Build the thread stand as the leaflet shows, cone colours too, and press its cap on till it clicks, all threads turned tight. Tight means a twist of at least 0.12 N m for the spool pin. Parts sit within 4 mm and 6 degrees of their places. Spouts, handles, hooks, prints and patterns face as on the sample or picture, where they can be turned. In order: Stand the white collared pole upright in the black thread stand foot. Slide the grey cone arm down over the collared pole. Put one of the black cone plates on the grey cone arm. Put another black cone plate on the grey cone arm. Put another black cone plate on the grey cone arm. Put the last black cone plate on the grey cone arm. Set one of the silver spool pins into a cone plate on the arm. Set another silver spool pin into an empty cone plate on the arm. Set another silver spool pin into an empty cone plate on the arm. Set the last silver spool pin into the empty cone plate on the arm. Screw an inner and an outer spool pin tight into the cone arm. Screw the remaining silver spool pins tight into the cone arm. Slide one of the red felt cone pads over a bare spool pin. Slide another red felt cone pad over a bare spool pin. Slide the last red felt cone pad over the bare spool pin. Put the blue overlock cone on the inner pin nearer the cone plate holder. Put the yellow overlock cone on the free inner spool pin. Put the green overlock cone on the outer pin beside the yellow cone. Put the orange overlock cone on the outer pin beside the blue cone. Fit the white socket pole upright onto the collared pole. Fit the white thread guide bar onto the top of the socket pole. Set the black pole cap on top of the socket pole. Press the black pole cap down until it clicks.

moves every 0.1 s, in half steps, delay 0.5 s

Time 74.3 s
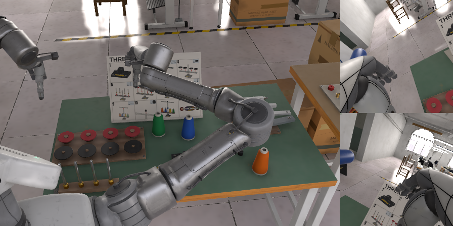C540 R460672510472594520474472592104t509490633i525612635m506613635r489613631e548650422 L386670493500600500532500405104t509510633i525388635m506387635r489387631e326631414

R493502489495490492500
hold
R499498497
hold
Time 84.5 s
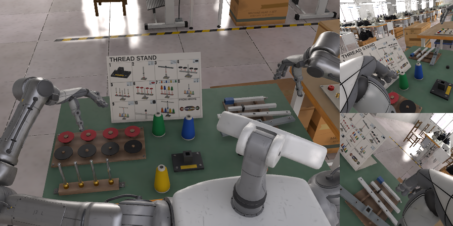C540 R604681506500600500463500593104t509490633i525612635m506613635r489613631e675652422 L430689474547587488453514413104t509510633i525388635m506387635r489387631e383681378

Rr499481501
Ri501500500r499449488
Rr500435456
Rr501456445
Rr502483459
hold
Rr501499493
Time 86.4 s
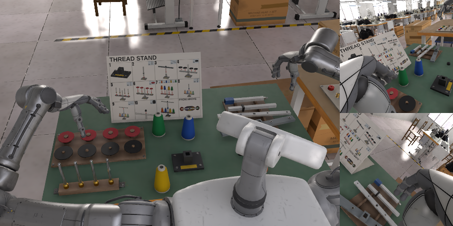C540 R601683514497600498467501594070t512509634i526597635m506594635r489544572e671655429 L430696474547587488453514413104t509510633i525388635m506387635r489387631e384684376

R487542539500506504500t500502500i500490500m500495500
R487542539500506504500t500502500i500496500m500496500
R489544538500506504500t500499500i500501500m501500500
R489544538500506504500t501510498i499496499m500496498r500500498
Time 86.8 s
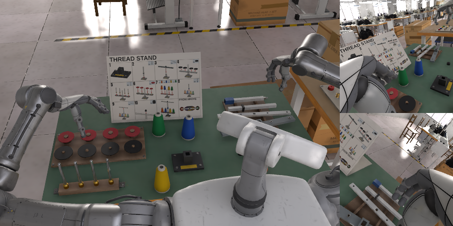C540 R598692523494600497471501596044t514521634i526583635m506580635r489544572e667662435 L430696474547587488453514413104t509510633i525388635m506387635r489387631e383684376

R489542538501506506500t500501500i500499500m500499500r500500499
R489542538501506506500i500501500m500500501
R489544538500508504500t501512497i500494499m500494499r500500499
R487544539500508504500t500499500i500500501m500499500r500500501e468526525
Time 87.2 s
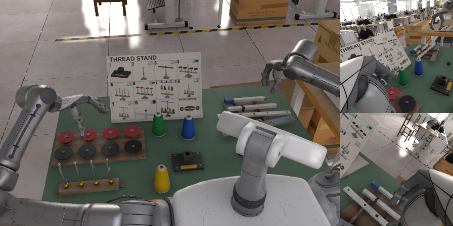C540 R595702532490599497475501597034t514525634i526576635m507575635r489544572e662668441 L430696474547587488453514413104t509510633i525388635m506387635r489387631e383684376

R487544539501506506500t500506499i500497500m500496499r500499500e469526523
R489544538502506504500t499493502i500503501m500503501r500500501e469524523
R490544536502506504500e467530522 Le501500506
R490542531501506503500
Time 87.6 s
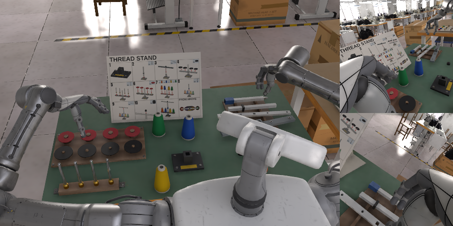C540 R592712541486599496480501598028t515530633i525574635m507573635r489544570e657674446 L430696474547587488453514413104t509510633i525388635m506387635r489387631e383684376

R492544528500504504500
R492554528502504504500
R493564526502504504500
R496560514
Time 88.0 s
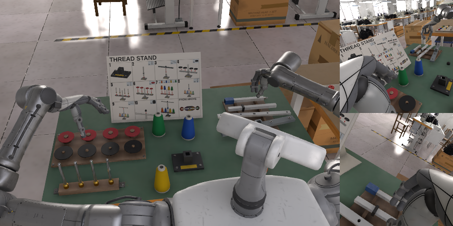C540 R589722550483598497484500599027t515529634i525573636m507573635r489543571e650680451 L430696474547587488453514413104t509510633i525388635m506387635r489387631e383684376

R498544503
R501524498500502500500
R502510497
hold
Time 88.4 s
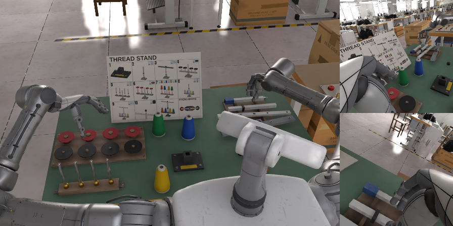C540 R587734556480598497487500599030t515528634i525574636m507573635r489544571e644687454 L430696474547587488453514413104t509510633i525388635m506387635r489387631e383684376

hold
hold
hold
hold
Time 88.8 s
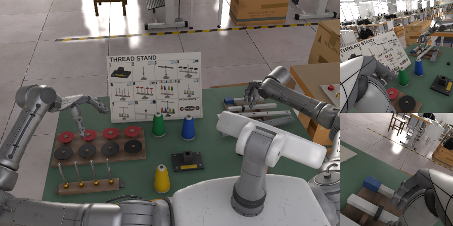C540 R586740557479598497488501599030t515528634i525574636m507573635r489544571e643690454 L430696474547587488453514413104t509510633i525388635m506387635r489387631e383684376

R504498498
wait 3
R503512499t500503500i500497500m500497500
R504524498t501509498i500496499m500497499r500500499
R504526498t500502500i500498500m500499500r500499500
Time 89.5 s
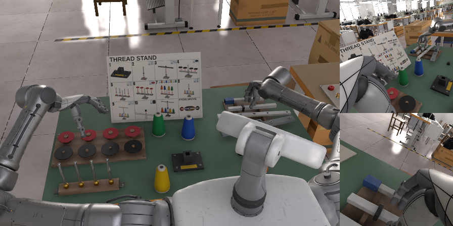C540 R587741557479598497488500599030t515528634i525574636m507573635r489544571e643690454 L430696474547587488453514413104t509510633i525388635m506387635r489387631e383684376

R504520498502500501500i500499500m500499500r500500501
R504512498r500500501
Rt500499500
hold
hold
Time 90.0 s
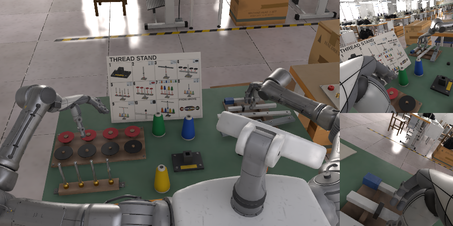C540 R587744557479598497488500599022t516533633i525571635m507571635r489544571e642692454 L430696474547587488453514413104t509510633i525388635m506387635r489387631e383684376

Rt501503500i500496500m500497500
Rt501504500i500495500m500495500
Rt501504500i500495500
Rt501504500i500494500m500495500
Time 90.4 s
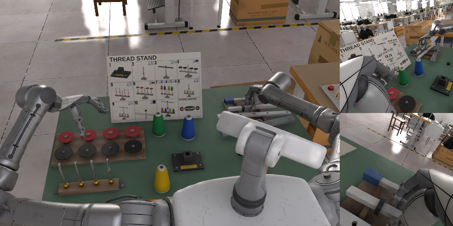C540 R587746557479598498488500599024t515530634i525570635m507570635r489543572e643694453 L430696474547587488453514413104t509510633i525388635m506387635r489387631e383684376

Ri500494500m500495500
Rt500499500i500499500m500498500
Rt501510497i499495498m500497498r500500498
Rt502521493i498491496m500493496r500500497
Rt503529489i498487495m499489494r500500497
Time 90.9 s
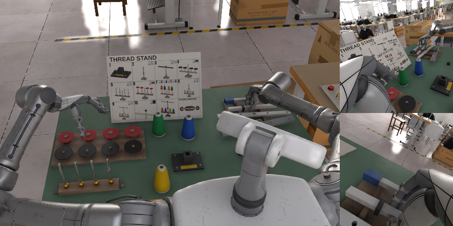C540 R587746557479598498488500599014t516535634i525565636m507565635r489543572e643694453 L430696474547587488453514413104t509510633i525388635m506387635r489387631e383684376

Rt503527489r500500497
R499482497t503527489i498486494m499488494r500500497
R498456496501498498500t503526489r500500497
R483438485502490489500t503526489r500500497e500464507
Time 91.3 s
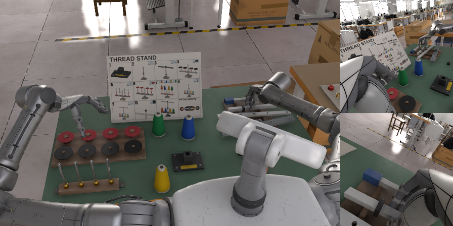C540 R588746557479598498488500599011t516536634i525563636m507563635r489543570e643694453 L430696474547587488453514413104t509510633i525388635m506387635r489387631e383684376

R455432463505478477500t503526489r500501497e497456512
R437442447508468468500t503526489r500501497e492462514
R426460440511464462500t503526490r500501497e488470512
R425474439514462462500t503526490
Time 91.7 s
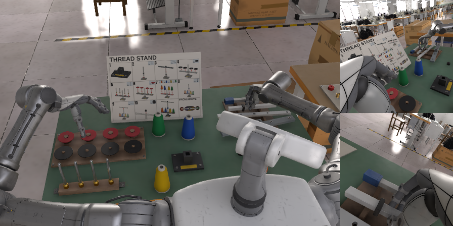C540 R587743557480598498487500599010t516537634i526563635m507563635r489544566e643692453 L430696474547587488453514413104t509510633i525388635m506387635r489387631e383684376

R424482441516462463500t503526489r500501498
R424486444518462464500t503526489
R425492442519462465500t503526489r499502499
R426494445523462467500t503526490
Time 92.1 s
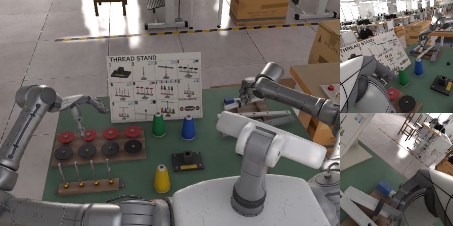C540 R576731547502600502467498594010t516537634i526563635m507563635r489545562e643684455 L430696474547587488453514413104t509510633i525388635m506387635r489387631e383684376

R429496447525462471500t503526490
R432496446527462472500t503526489e474504512
R432494442530462474500t503526489e474502512
R435490438531462477500t503526489
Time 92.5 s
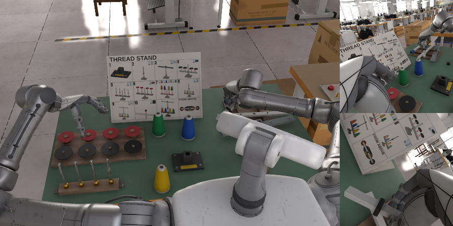C540 R561728536526594520442499581010t516537634i526563635m507563635r489546560e638681458 L430696474547587488453514413104t509510633i525388635m506387635r489387631e383684376

R438486433533462478500t503526489
R442480427533462481500t503526489
R442472419534460483500t503526490
R446466413534460486500t503526490e488504504
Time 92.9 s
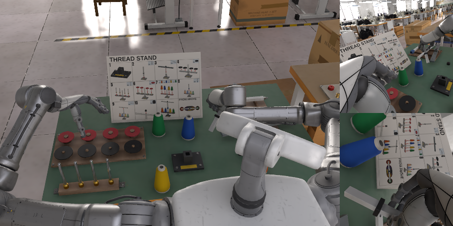C540 R546727526536580548421498561010t516537634i526563635m507563635r488547560e633682461 L430696474547587488453514413104t509510633i525388635m506387635r489387631e383684376

R447462406535460489500t503526489e488504504
R451462404535460493500t503526489e486506503
R452464402534460495500t503526489e486510503
R459472411532464498500t503526489e487516502
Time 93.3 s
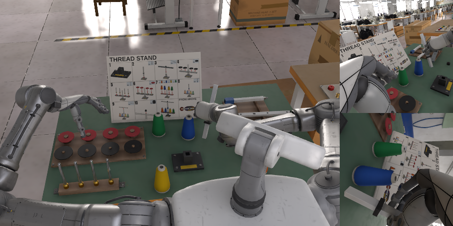C540 R532722511528559576406499535010t516537634i526563635m507563635r488547560e629684462 L430696474547587488453514413104t509510633i525388635m506387635r489387631e383684376

R466486422528468501500t503526489e488520500
R476506443519478500500t503526490i497485495e491524499
R488526469509488501500t503526490e496530495
R498530492t503526489
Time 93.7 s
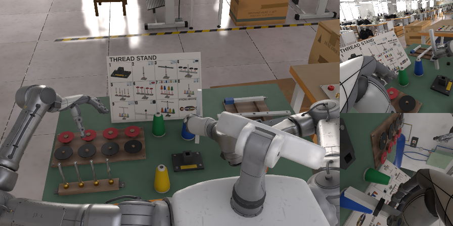C540 R519713491505535593400500505010t516537633i526563635m507563635r488547560e626686463 L430696474547587488453514413104t509510633i525388635m506387635r489387631e383684376

Rt503526489
R501504498t503527489
Rt503527490 L502498497
Rt503526490i496485494
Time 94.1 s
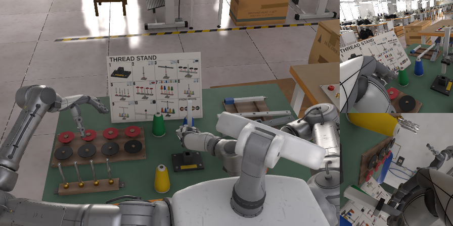C540 R513714479489521597401500488010t516537634i526563636m507563635r488547560e624691462 L430696474547587488453514413104t509510633i525388635m506387635r489387631e383684376

Rt503527490
Rt503527489
R503498499499500502500t503527489
R502500497497500505500t503526489
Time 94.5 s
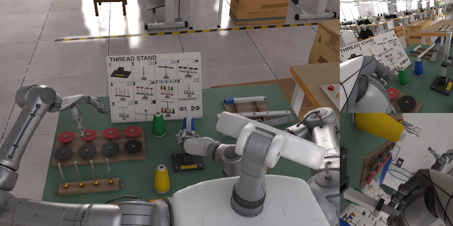C540 R513716479488521597401500488010t516537634i527563636m507563635r488547560e624693462 L430696474547587488453514413104t509510633i525388635m506387635r489387631e383684376

R503502495t503526489
R502506497t503526489
R503510499t502526490
R503512499499500502500t502526490
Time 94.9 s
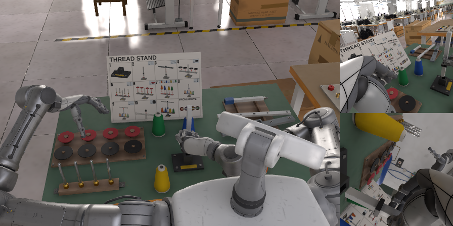C540 R513716479488521597401499488010t516537634i525563636m507563635r488547560e624693462 L430696474547587488453514413104t509510633i525388635m506387635r489387631e383684376

R502516497t502526490
R502522497t502526490
R501532498t502527489
R503538499t502527489e501520494
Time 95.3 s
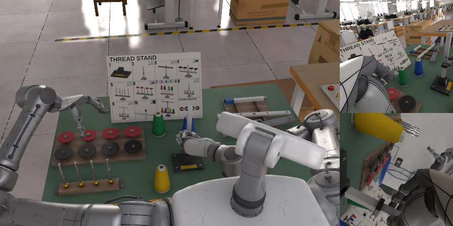C540 R513718479488522597401497488010t516537634i525563636m507563635r488547560e625695461 L430696474547587488453514413104t509510633i525388635m506387635r489387631e383684376

R503538499t502527489m500488495
R503534499t502527489
R503526499t502527489
R503514499t502527489
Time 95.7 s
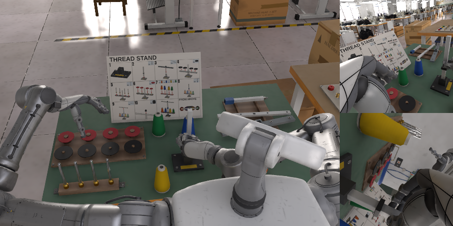C540 R513722478488522597401497488010t516537634i525563636m506563635r488547560e625699460 L430696474547587488453514413104t509510633i525388635m506387635r489387631e383684376

R503508499500500500500t502527489
Rt502527489
Rt502527489
Rt502527489
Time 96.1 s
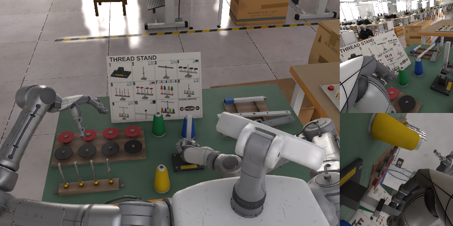C540 R513728478488522597401497488010t516537634i525563636m508563635r488547560e625703459 L430696474547587488453514413104t509510633i525388635m506387635r489387631e383684376

Rt502527489
R503502499t501514495i499493497m499494497
R503500499500500500500t500501500i500499500m500499500
R503498499t500499500i500501500m500501500
hold
Rt500500499i500501500m500501500
Rt500499500m500501500
R508496486t499496500i499505500m500505500
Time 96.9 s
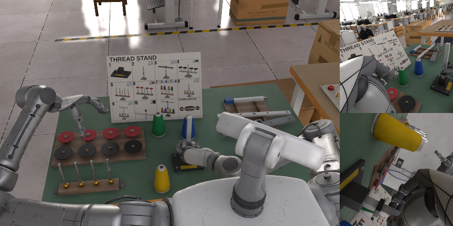C540 R513728478487522597401497488011t516536634i525563636m508564635r488547560e625703459 L430696474547587488453514413104t509510633i525388635m506387635r489387631e383684376

R521492466t499492500i500511499m500509499r500498505
R542500462496502502500t498490500i500514498m499510499r500499505e531508484
R563522478491506506500t498490500i501512499m499511500r501499506e558512470
R579540502486510510500i500506500r501499506e576512457
R589550520479514511500i500502501m500504501e584504451
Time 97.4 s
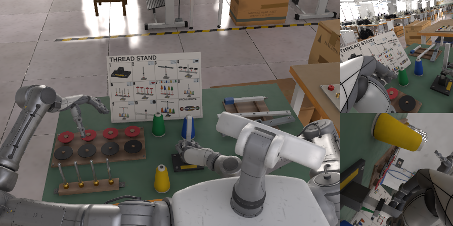C540 R514728477487522597401497488017t516533634i525566636m508567636r488547560e626703458 L430696474547587488453514413104t509510633i525388635m506387635r489387631e383684376

R590548537472520511500r500498504e579490455
R583536551465526511500r500499502e563476466
R574518560458532511500i500499500e547460482
R563500562456532510500e532448494
